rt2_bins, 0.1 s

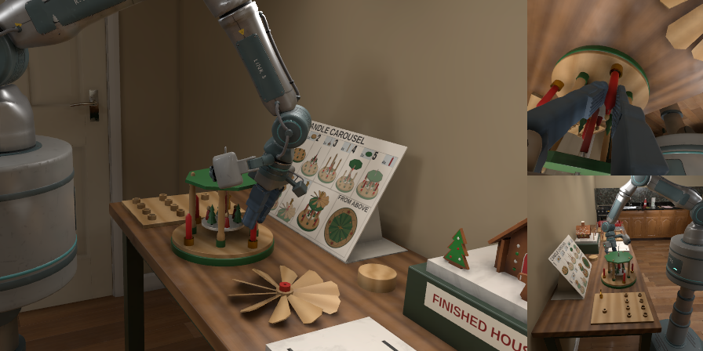R 498 -223 80, -8 38 -92, -97 -23 -1, 13. Base. Camera -234 -1080 481, 64 72 -25, 75 -66 5

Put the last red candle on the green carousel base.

0 128 128 124 128 128 128 230 128 128 128
